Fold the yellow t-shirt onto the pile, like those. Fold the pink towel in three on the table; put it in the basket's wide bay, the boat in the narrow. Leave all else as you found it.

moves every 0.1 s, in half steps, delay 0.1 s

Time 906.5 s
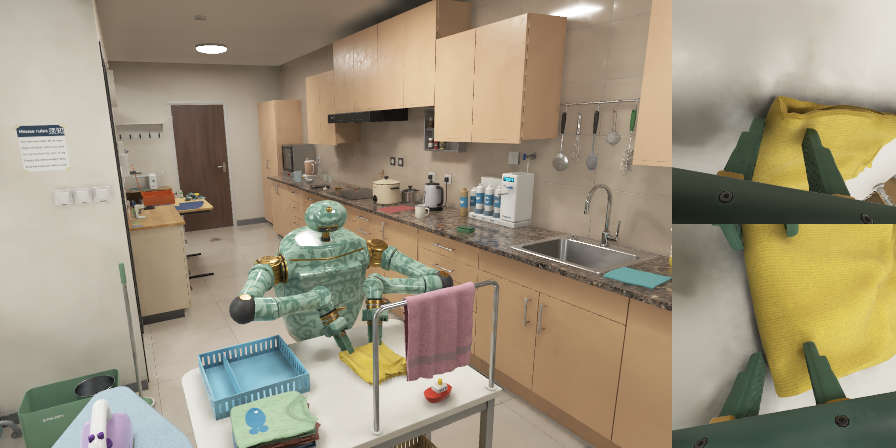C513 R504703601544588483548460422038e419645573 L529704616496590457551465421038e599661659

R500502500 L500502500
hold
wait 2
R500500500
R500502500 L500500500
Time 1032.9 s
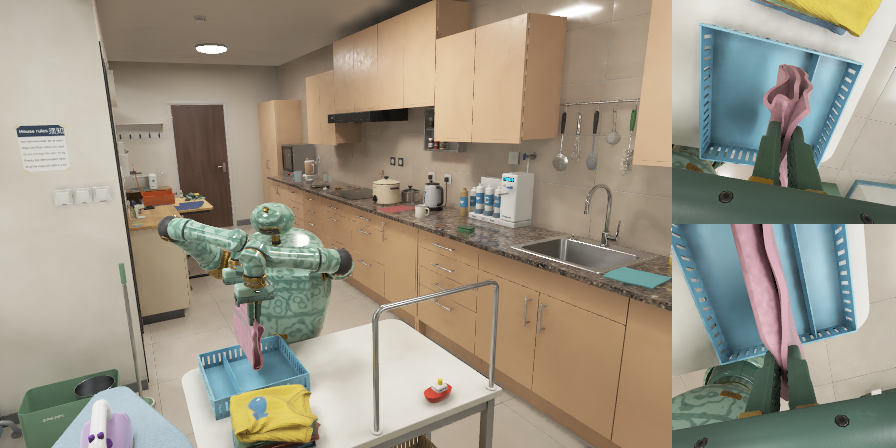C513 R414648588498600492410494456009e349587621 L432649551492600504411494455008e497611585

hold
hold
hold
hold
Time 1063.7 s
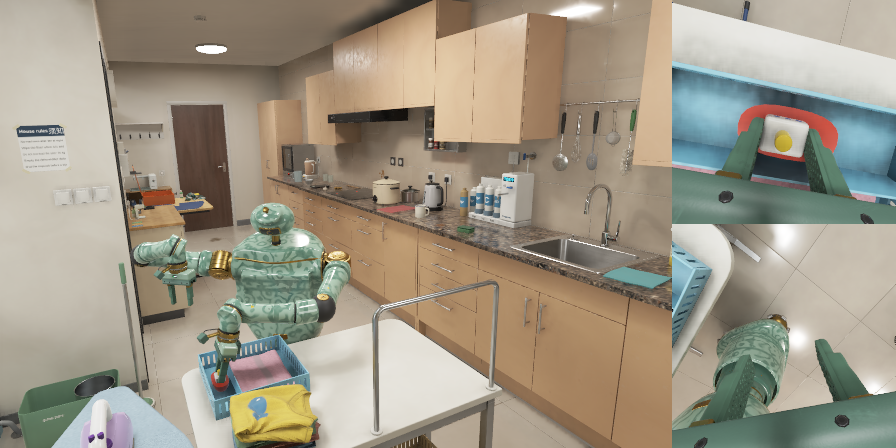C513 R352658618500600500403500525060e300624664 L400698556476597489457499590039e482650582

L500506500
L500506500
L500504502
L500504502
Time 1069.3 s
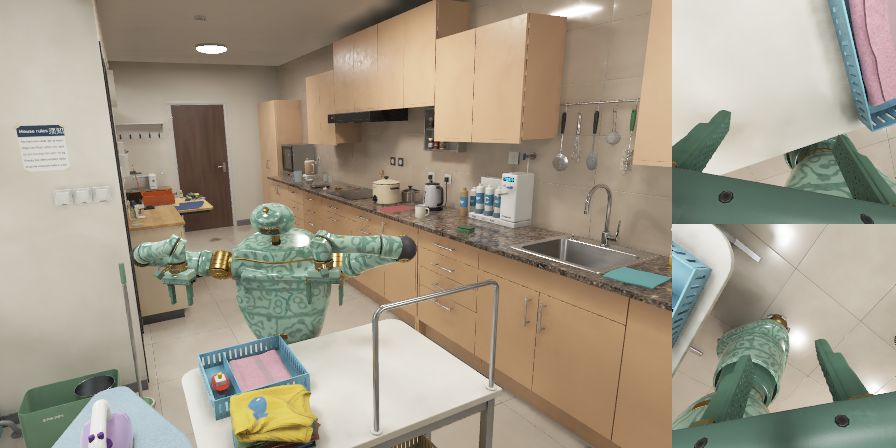C513 R352658618500600500403500525060e300624664 L485656602500600500401500516100e555610615

hold
hold
hold
hold
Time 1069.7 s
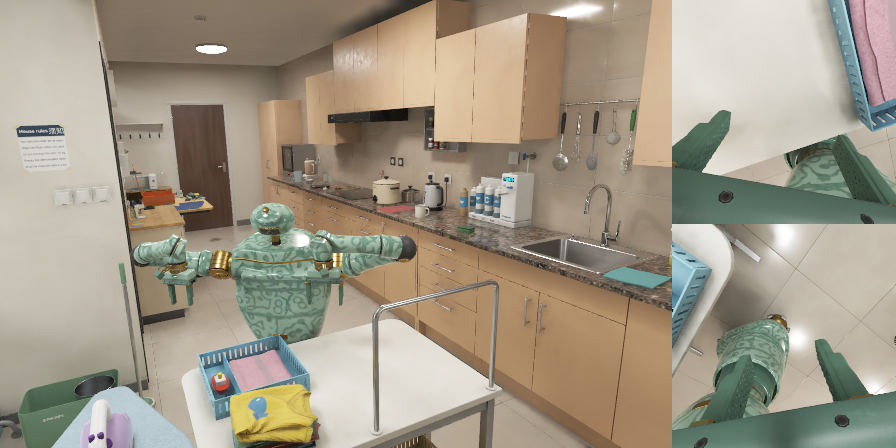C513 R352658618500600500403500525060e300624664 L485656602500600500401500516100e555610615

hold
hold
hold
hold
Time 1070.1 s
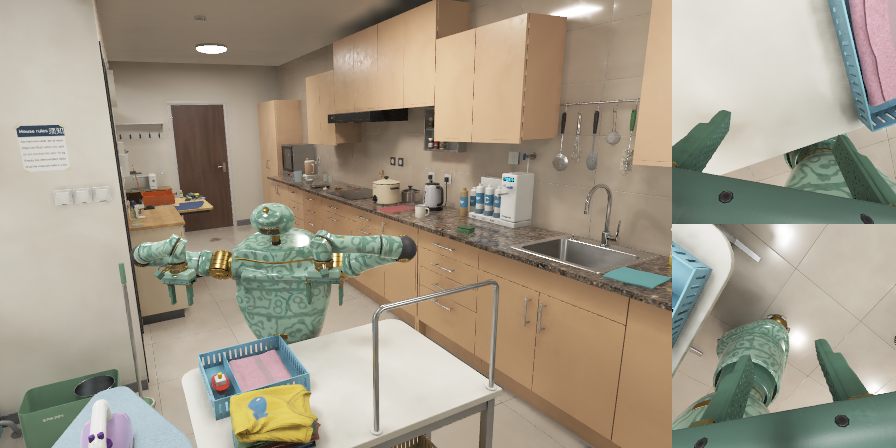C513 R352658618500600500403500525060e300624664 L485656602500600500401500516100e555610615

done
